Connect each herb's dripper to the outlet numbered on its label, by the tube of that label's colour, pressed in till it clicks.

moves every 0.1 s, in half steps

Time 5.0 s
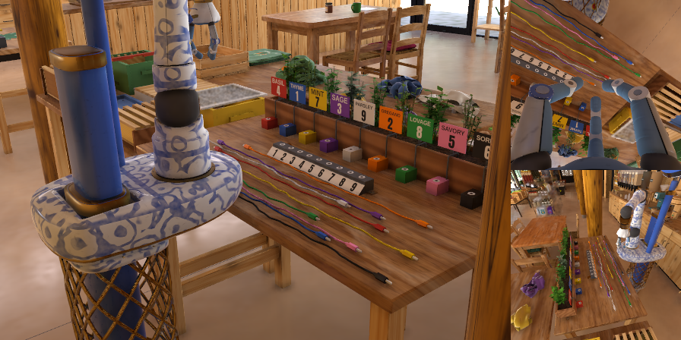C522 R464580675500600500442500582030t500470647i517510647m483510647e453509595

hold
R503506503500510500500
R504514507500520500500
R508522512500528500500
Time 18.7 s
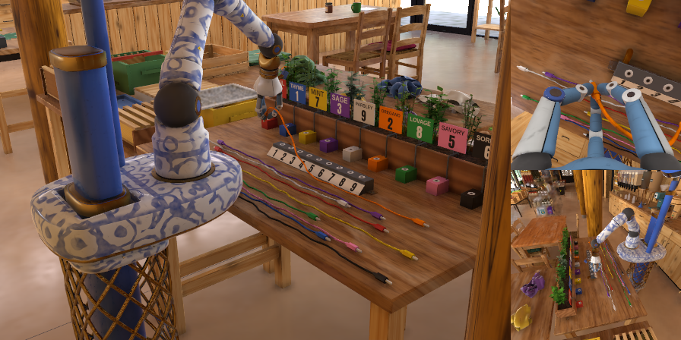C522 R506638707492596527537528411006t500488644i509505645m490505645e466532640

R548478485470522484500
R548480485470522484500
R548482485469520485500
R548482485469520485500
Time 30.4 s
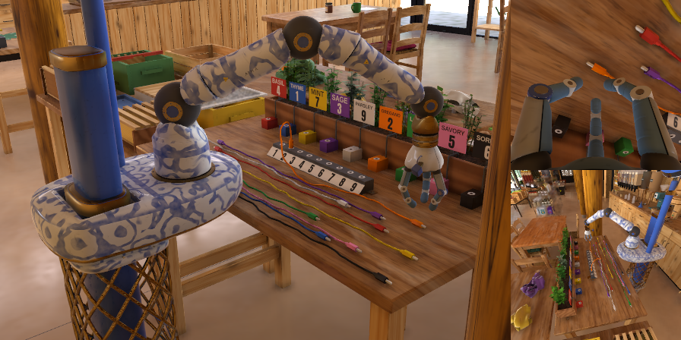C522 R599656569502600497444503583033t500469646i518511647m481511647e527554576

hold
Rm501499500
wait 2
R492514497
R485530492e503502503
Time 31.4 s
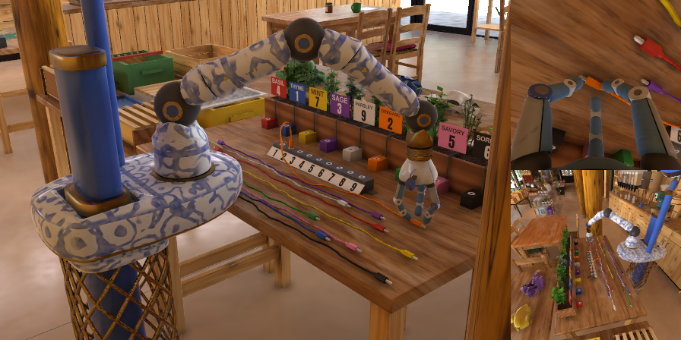C522 R596664567502600497445503583030t500469646i517510647m483509647e528556576

R500516500
R500512500
R500510500
R500508500t500501500
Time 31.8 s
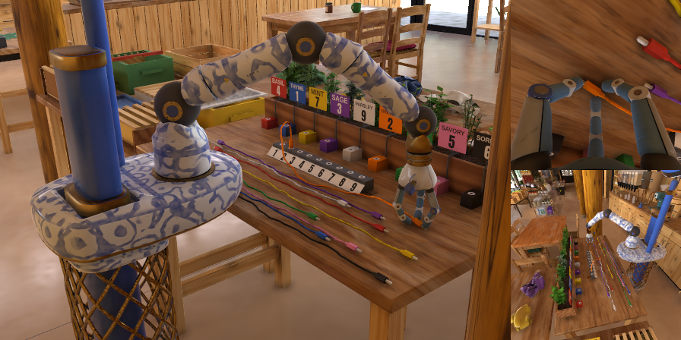C522 R596667567502600497445503583030t500469646i517510647m483509647e529557575

R500506500t500502500
hold
Rt500502501
hold
Ri497498500m503498500
Rt500501500
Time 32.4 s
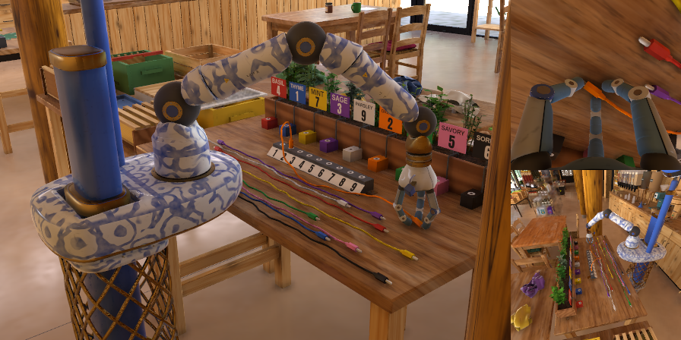C522 R596667567502600497445504583028t500471647i516509647m484509647e529558576

Rt500499499i497498500m503498500
Ri497498500m503498500
Rt500498499
Rm502499500
Ri497499499m503499499
Rt500501501i496499499m504499499
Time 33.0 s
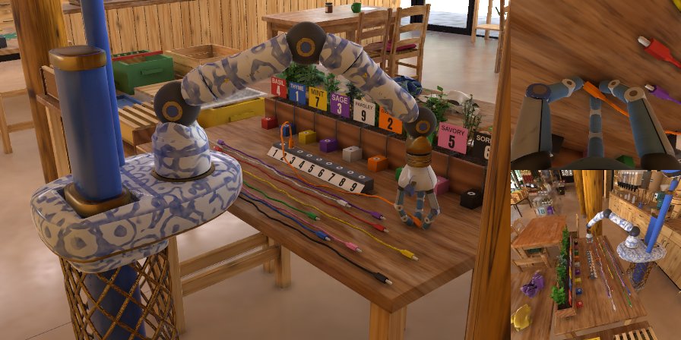C522 R596668567502600497445504583024t500469646i513507647m487507647e529558576

Rt500502502i495499498m505499498
Rt500503502i495499498m506499498
Rt500503502i495499498m507499498
Ri494499497m507499497
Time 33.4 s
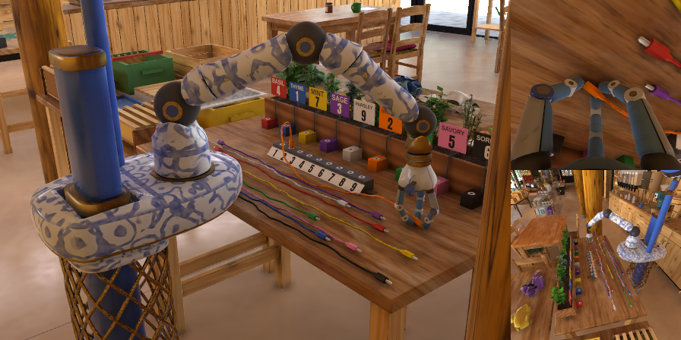C522 R596667567502600497445504583022t500470647i512507647m488507647e529557576

hold
R497506503500500500500
R497506505489500494500
R495504507477500485500
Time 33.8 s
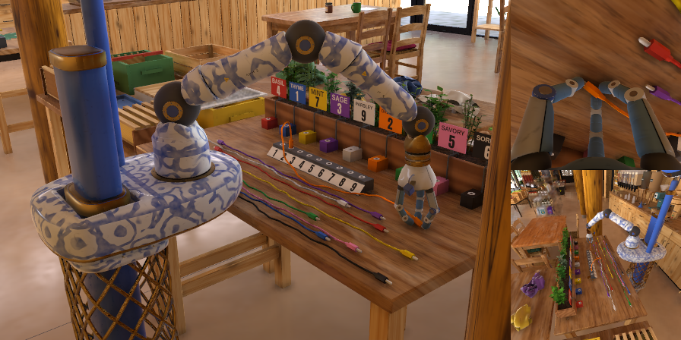C522 R596667567505600493445508583022t500471648i512507647m489507647e528556578

R495502507470500481500
R495498507469500479500t500497498i500499500m499500500
R495498504469500479500i500500501
R497498505469500479500
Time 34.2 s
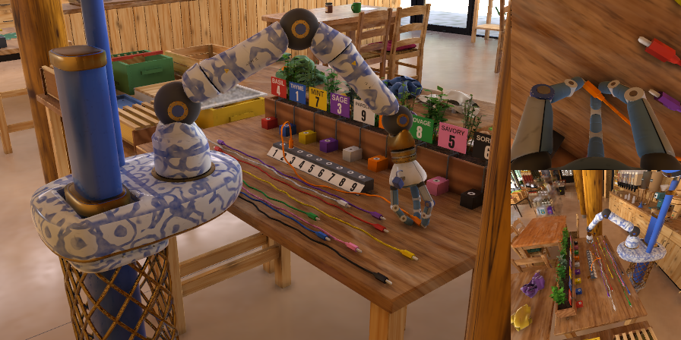C522 R595667568519594472448534578023t500469647i512506646m488507646e525552594

R495498507467500481500t500500499
R495498507466500479500t500501500
R497498505468500478500
R497498505468500478500
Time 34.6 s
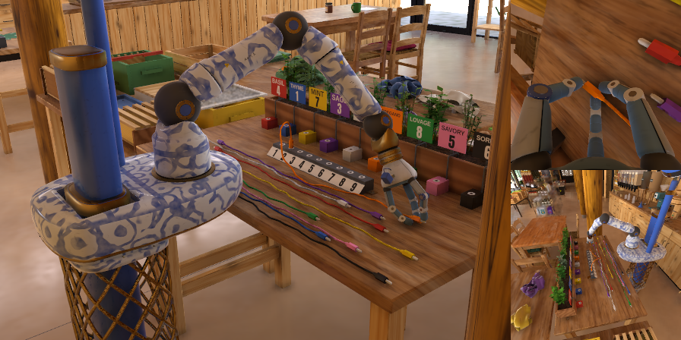C522 R595667568532582452455557568023t500469646i512507647m487507647e521557617

R497498505466502479500i499500499
R497498505466502479500
R497498505468500478500i499501499
R498498504469498479500
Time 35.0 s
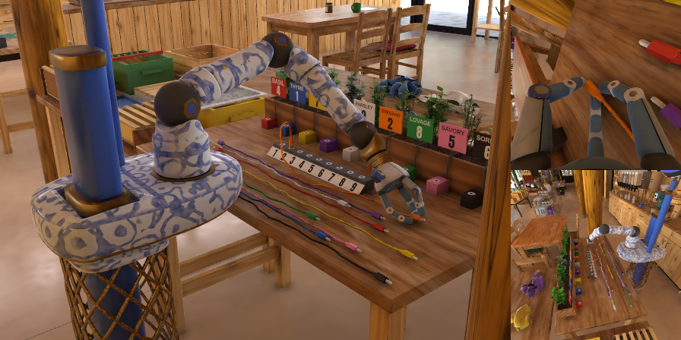C522 R595666569541566437464575555023t500469646i512507647m487507647e512575639

R500498503480500486500i499500499m500499500
hold
Ri499498499
Ri500498500
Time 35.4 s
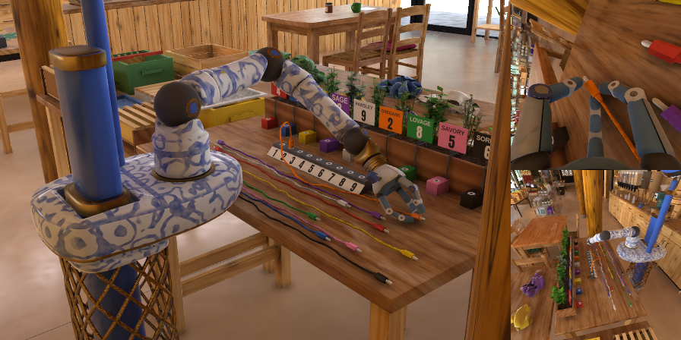C522 R595665569546555430470584546023t500469646i511507646m487506647e508583645

Ri500499501
Ri500500501
hold
hold
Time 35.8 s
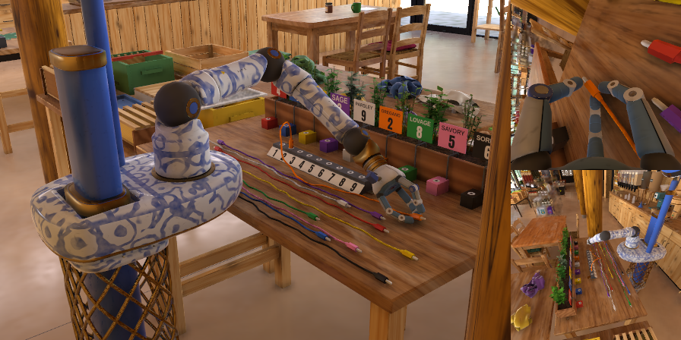C522 R595665569546555430470584546023t500469646i512506647m487506647e508584646

hold
Rt500501500i498499500m503500500
Rt500505500i495497500m505498500
Rm506498500
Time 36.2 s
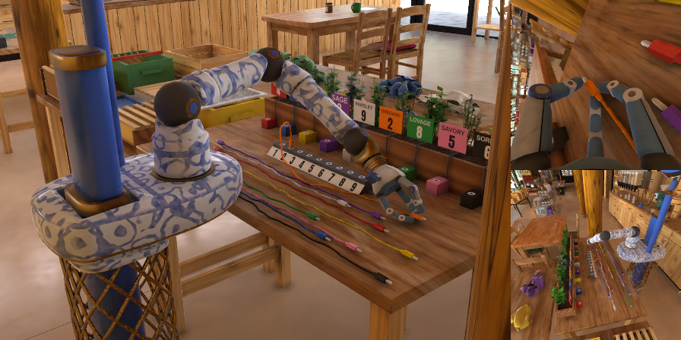C522 R595665569546555430470584546022t500470646i511506647m487506647e508584645

Rt500505500i499500499m501500499
Rt500505500
Rt500505500
Rt500505500
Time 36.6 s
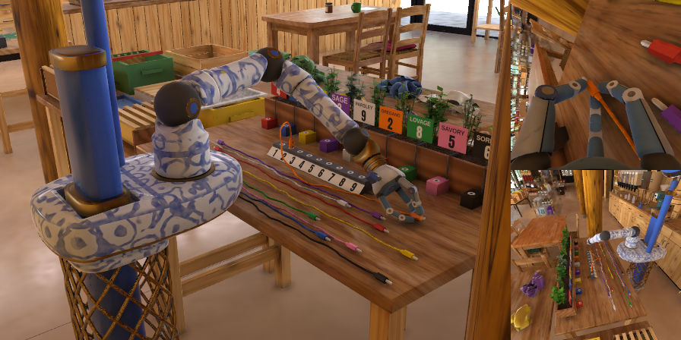C522 R595665569546555430470584546016t500477646i511506647m488506647e508584645

Rt500505500
Rt500505500
Rt500505500
Rt500501500
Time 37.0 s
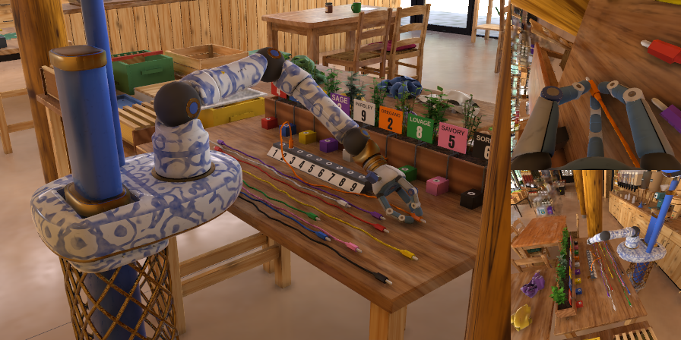C522 R595665569546555430470584546013t500483647i511506647m488507647e508584645

Rt500510495i485491491m515492491
Rt500522486i470483476m530483476
Rt500532476i461478459m539478460
Rt500531478i462479461m538480463
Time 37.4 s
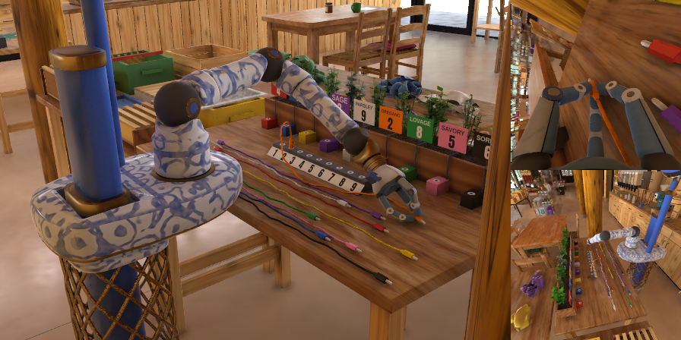C522 R595665569546555430470584546007t500486645i509504645m491504645e508584645

R500496500
R500490500501500502500t500529480
R500480500508500506500
R500470500518500511500
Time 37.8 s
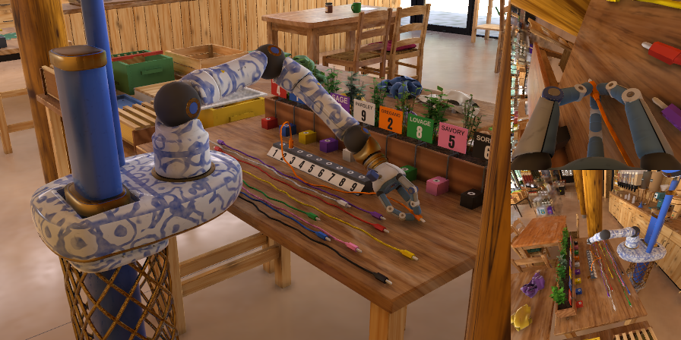C522 R595663569545557431468582548006t500486644i509504645m491505645e509579644

R500462497523500515500
R500456497524500516500
R502454499521500516500
R503456500520500514500
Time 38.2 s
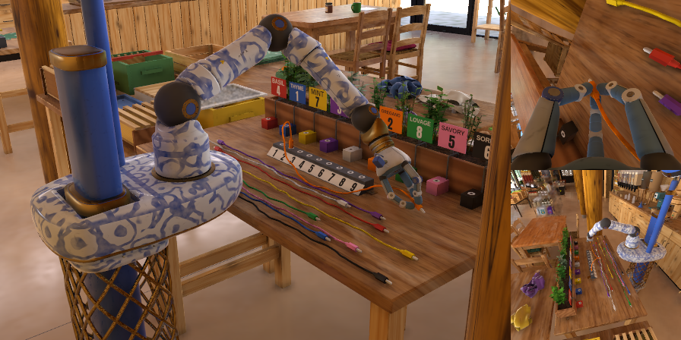C522 R594656569539570441461571559006t500486644i509504645m491505645e513558630

R503470500513500510500
R502486499
R500498500503500500500
hold
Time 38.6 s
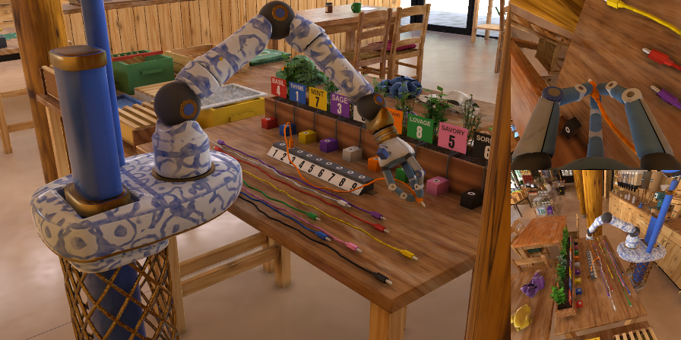C522 R595652569536577447458564564006t500486644i509504645m491505645e514550622

hold
Ri462480461
hold
R500496503503504503500
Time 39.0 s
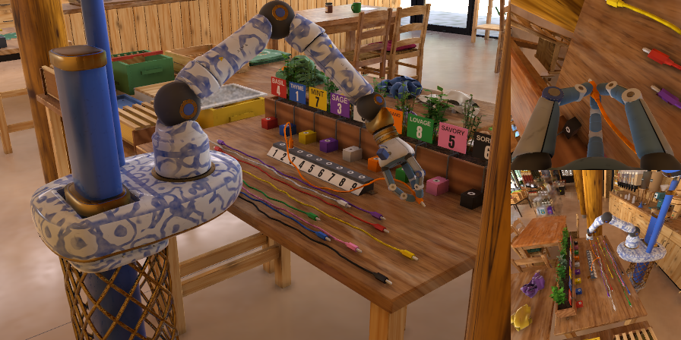C522 R595652569536577447458564564006t500486644i508505645m491505645e514550622

R501488510507510505500
R500482516511518506500
R501478520512524508500e506492479
R501474526515528508500
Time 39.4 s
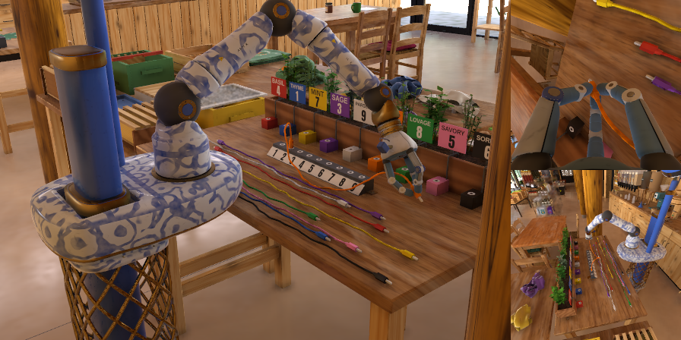C522 R595648572526582448463558573006t500486644i508505645m491505645e515548618

R500472531518530508500
R499472535519532507500
R500472540521532506500
R499476545521532506500
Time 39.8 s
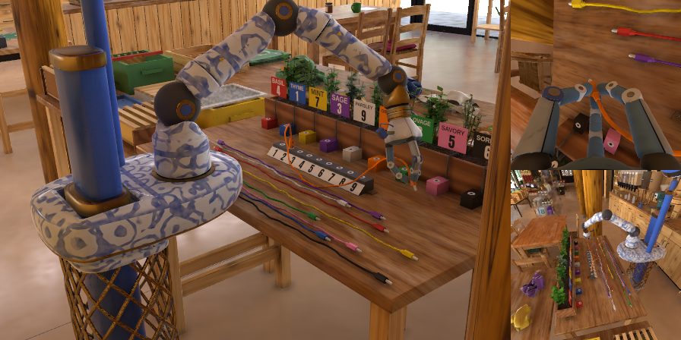C522 R594644579513588454477547585006t500486644i508505645m491505645e516547613

R496478551521532506500
R496482556521532503500
R495484562520532501500
R494486566520532501500i462481461m538481464
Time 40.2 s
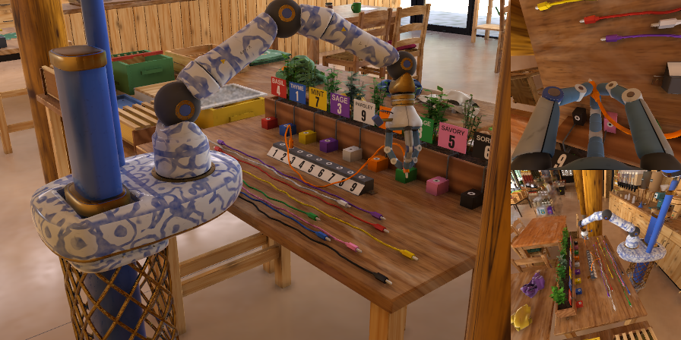C522 R593639592500595468500532595006t500486644i508505645m491505645e518548612

R492488567521532500500
R492488567521532497500
R493486569521534497500
R493486569520532496500
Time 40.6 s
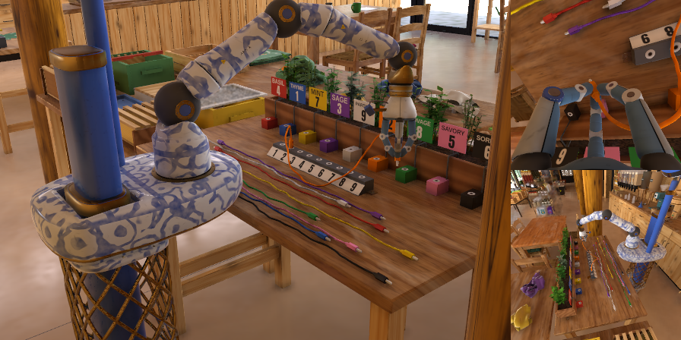C522 R591636607496598483523518596006t500487644i508505645m491505645e517548612

R492488570519532494500
R490488572519532494500
R492486570519532494500
R493486569519532492500
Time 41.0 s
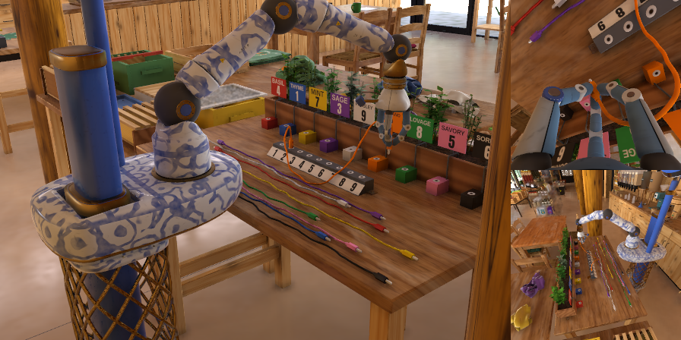C522 R590634622498600497546504589006t500487644i508505645m491505645e515546614

R492486570518532490500e473482521
R489488570518534490500
R489488570516534488500
R492488570515532487500
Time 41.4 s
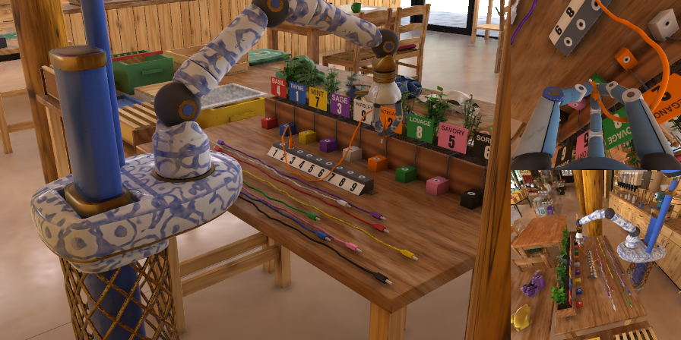C522 R588631638506599509566489575006t500487644i508505645m491505645e509541619

R492494573514530485500t500529479i463478462m537479463
R491512576514528485500
R493534575512526487500
R500554561509516489500
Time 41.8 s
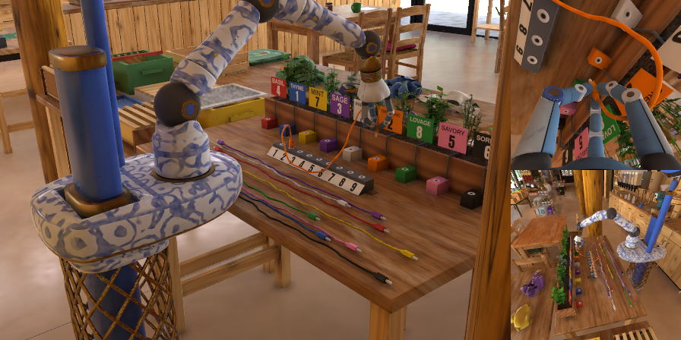C522 R587634654519597515578476558006t500487644i509504645m491505645e503540625

R505568540506506492500
R511564522505500493500
R510552512505500493500
R507530505
